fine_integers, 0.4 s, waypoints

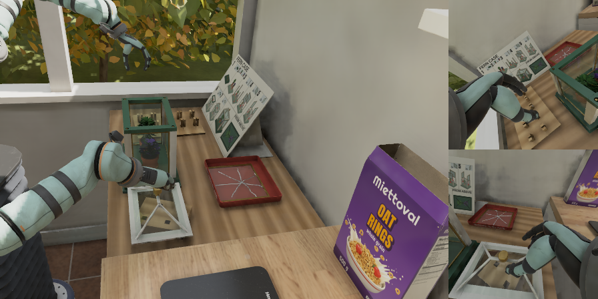R 586 -47 162, -6 60 -80, 100 -3 -9, 41, tips 12 3 104, 13 76 106, 5 36 63. L 445 444 284, 5 -23 -97, -97 -25 1, 44, tips 13 -11 105, 18 -67 106, 4 -68 105. Base. Camera 696 -737 712, 6 84 -53, 100 -2 9
58589,-4738,16177,-18790,-17761,-5290,4058,1240,270,10405,1286,7563,10550,485,3612,6260,44531,44375,28391,23488,-18270,2771,4407,1287,-1067,10470,1802,-6716,10558,385,-6752,10523,0,0,0

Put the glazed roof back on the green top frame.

58540,-4505,15934,-18814,-17756,-5323,4062,1245,277,10407,1288,7671,10550,486,3616,6410,44521,44361,28404,23486,-18272,2776,4371,1330,-1021,10492,1807,-6722,10556,389,-6689,10554,-7,2,1
